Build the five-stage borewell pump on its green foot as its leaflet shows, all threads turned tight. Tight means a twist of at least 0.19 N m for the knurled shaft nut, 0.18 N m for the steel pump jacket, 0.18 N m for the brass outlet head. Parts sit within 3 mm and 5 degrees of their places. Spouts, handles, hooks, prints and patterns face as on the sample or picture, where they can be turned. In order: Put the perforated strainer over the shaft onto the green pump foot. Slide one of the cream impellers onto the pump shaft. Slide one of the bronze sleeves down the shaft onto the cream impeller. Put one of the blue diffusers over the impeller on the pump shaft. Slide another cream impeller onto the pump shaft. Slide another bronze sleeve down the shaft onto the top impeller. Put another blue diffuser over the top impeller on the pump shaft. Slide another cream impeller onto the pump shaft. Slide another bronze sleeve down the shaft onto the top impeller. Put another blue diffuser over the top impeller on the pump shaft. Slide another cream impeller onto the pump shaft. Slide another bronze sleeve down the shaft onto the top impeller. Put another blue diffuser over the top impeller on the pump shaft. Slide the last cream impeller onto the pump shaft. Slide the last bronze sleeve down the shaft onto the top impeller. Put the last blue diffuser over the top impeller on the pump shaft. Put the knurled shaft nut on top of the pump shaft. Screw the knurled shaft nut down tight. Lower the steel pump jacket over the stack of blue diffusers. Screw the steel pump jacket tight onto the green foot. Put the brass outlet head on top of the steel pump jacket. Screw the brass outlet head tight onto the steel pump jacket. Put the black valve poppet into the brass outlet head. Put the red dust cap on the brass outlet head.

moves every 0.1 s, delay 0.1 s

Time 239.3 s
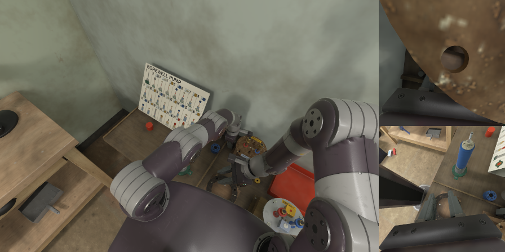C556 R533675305441581505508500600031e566560290 L566728372513599492447500415030e523627337 E524556

hold
hold
hold
L499498499500500500496
L500492500
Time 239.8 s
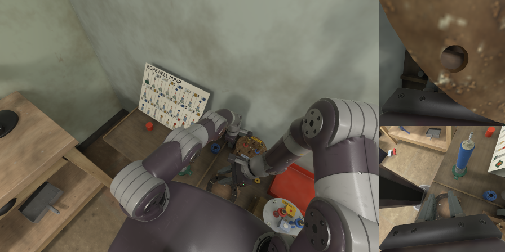C556 R533675305441581505508500600031e566560290 L566728372513599492447500415018e523627337 E524556

L500484500
L500472499
L499462499
L499456499
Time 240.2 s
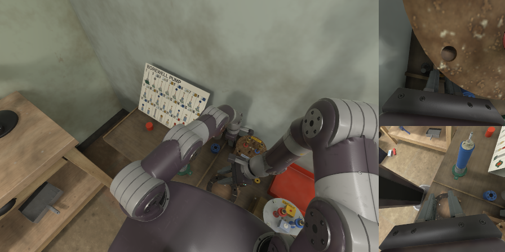C556 R533675305441581504508500600031e566560290 L566722372513599492447500415018e524619337 E524556

L499455499
L498455499
L494457497499503500500
L480463492500508500500
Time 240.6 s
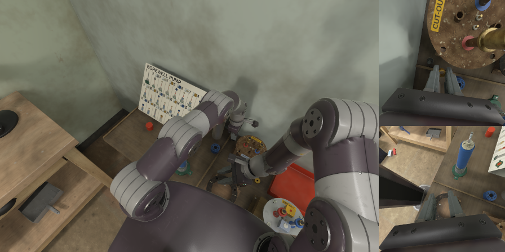C556 R533675305441581504508500600031e566560290 L566703372513599492447500415018e523601337 E524556

L464472486500514500500
L454478481499517501500
L451479480499519501500
L451480480499519501500
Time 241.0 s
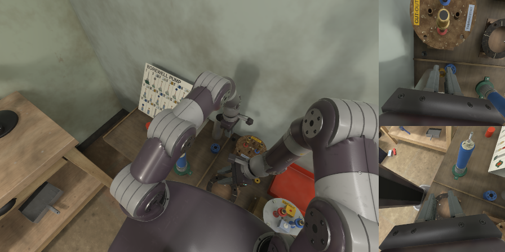C556 R533675305441581504508500600031e566560290 L553691367512599490433501426018e517583336 E524556

L451481480499519501500
L452481481499519501500
L452481481499519501500
L451481480500519501500
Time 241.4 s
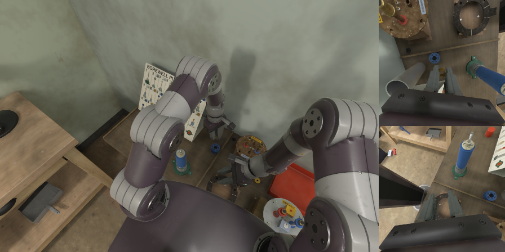C556 R534675305441581504508500600031e566560290 L532683359509599487415501447018e506569334 E524556

L451481480500519501500
L451481480499519501500
L452482480499519501500
L455485482499518501500
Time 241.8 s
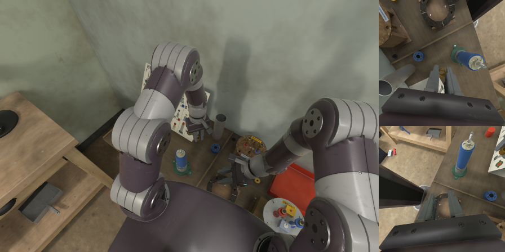C556 R534675305441581504508500600031e566560290 L511675351505599485404501473018e494558329 E524556

L459489483499516501500
L469494487500512501500
L480498492500508501500
L491499496
